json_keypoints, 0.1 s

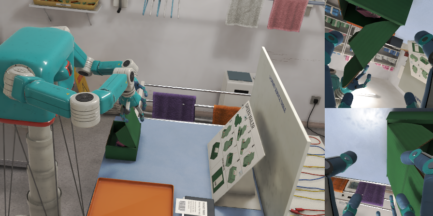R 449 -90 231, 23 29 -93, -71 71 5, 78, tips 0 -46 123, 45 0 123, 0 45 123, -46 0 123. L 412 173 162, 21 -91 -36, 35 41 -84, 118, tips 0 65 123, 65 0 123, 0 -66 123, -65 0 124. Base. Camera 574 -1538 1087, -1 87 -49, 99 6 9
{"right": {"points": [421.8, -125.0, 342.3, 483.2, -124.1, 228.2, 414.4, -55.1, 233.4], "thumb": [0.0, -45.8, 122.9], "index": [45.3, 0.0, 122.8], "middle": [0.0, 45.2, 123.3], "ring": [-45.7, 0.0, 123.4]}, "left": {"points": [387.4, 282.0, 204.6, 436.4, 201.1, 103.7, 388.1, 144.5, 219.4], "thumb": [0.0, 65.5, 123.1], "index": [65.5, 0.0, 123.3], "middle": [0.0, -65.5, 123.2], "ring": [-65.1, 0.0, 123.5]}, "base": [0.0, 0.0, 0.000]}

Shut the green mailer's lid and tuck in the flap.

{"right": {"points": [439.7, -52.2, 349.3, 485.7, -72.6, 229.9, 417.9, -2.2, 231.8], "thumb": [0.0, -46.0, 122.9], "index": [45.6, 0.0, 122.8], "middle": [0.0, 45.2, 123.2], "ring": [-45.5, 0.0, 123.2]}, "left": {"points": [395.0, 281.2, 186.1, 420.4, 185.4, 89.5, 404.4, 147.6, 220.9], "thumb": [0.0, 65.2, 123.7], "index": [65.0, 0.0, 123.6], "middle": [0.0, -65.9, 123.1], "ring": [-65.5, 0.0, 123.4]}}
